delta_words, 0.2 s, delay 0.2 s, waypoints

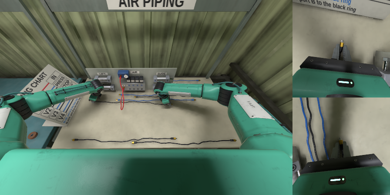R 196 673 438, 50 87 -3, -5 -1 -100, 13. L -443 673 470, -49 87 2, 4 0 100, 13. Base. Head 0 53. Camera 690, 0 80 60, 100 0 0

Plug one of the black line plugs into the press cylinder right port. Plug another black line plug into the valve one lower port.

R left 1 up 34 tipaway 0 close 12 L up 34 cw 1 close 12 B500500500 E504501
